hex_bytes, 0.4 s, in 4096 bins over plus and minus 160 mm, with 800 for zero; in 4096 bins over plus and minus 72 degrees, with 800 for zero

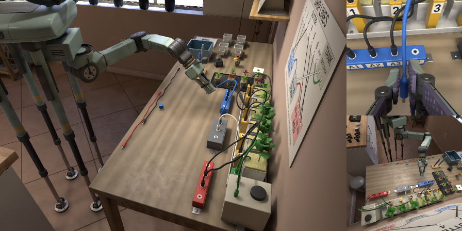R 171 624 973, 65 71 -28, -40 1 -92, 10. Base. Camera 724, -1 63 78, 100 1 0

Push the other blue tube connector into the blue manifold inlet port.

8FCA3C8AEA7EA5D66AFFF800800800
